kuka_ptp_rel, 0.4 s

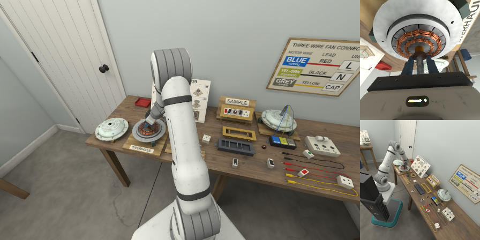R joints 19 33 112 67 28 68, 630 -95 86, 48 29 -83, -55 84 -2, 33. Torso joints 466. Base. Head -35 43. Camera -8 102 706, 60 -42 -68, -57 -82 0

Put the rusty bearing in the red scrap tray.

PTP_REL {A1 -0.04, A2 -5.10, A3 -1.23, A4 -9.95, A5 2.93, A6 11.45}
GRIP(0.1)
